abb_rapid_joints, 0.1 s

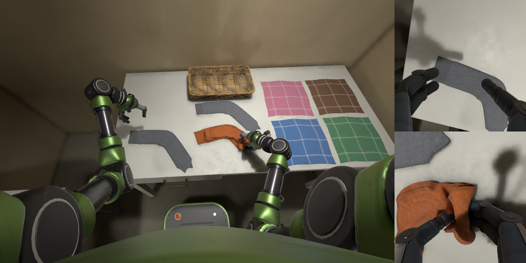R joints 27 -13 103 56 -66 105, 458 -272 820, 27 19 -94, -77 -54 -33, 16, tips 0 -16 143, 12 17 145, -12 17 145. L joints 15 20 88 42 -104 102, 583 280 927, 0 0 -100, 25 -97 0, 65, tips 0 42 146, 12 -40 147, -12 -40 147. Torso joints 677. Base. Head -3 62. Camera 97 -3 1663, 47 -2 -88, -5 -100 0
T_ROB_R: MoveAbsJ [26.9,-13.4,103.4,56.3,-66.1,104.9], vmax, fine, tool0;
T_ROB_R: g_MoveTo 15.9;
T_ROB_R: Set_thumb [0.0,-16.4,143.0];
T_ROB_R: Set_index [11.5,16.7,145.1];
T_ROB_R: Set_middle [-11.5,16.6,145.0];
T_ROB_L: MoveAbsJ [14.9,19.9,88.5,41.7,-104.0,101.7], vmax, fine, tool0;
T_ROB_L: g_MoveTo 65.0;
T_ROB_L: Set_thumb [0.0,41.7,145.7];
T_ROB_L: Set_index [11.5,-40.3,147.0];
T_ROB_L: Set_middle [-11.5,-40.4,146.7];
Set_torso [676.7];
Set_base [0.0,0.0,0.0];
Set_head [-3.0,62.0];

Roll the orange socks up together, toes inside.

T_ROB_R: MoveAbsJ [29.1,-14.1,102.5,60.7,-66.5,100.9], vmax, fine, tool0;
T_ROB_R: g_MoveTo 3.2;
T_ROB_R: Set_thumb [0.0,-8.4,141.0];
T_ROB_R: Set_index [11.5,9.7,143.1];
T_ROB_R: Set_middle [-11.5,9.7,143.0];
T_ROB_L: g_MoveTo 65.2;
T_ROB_L: Set_thumb [0.0,42.0,145.7];
T_ROB_L: Set_index [11.5,-40.7,147.0];
T_ROB_L: Set_middle [-11.5,-40.5,146.7];
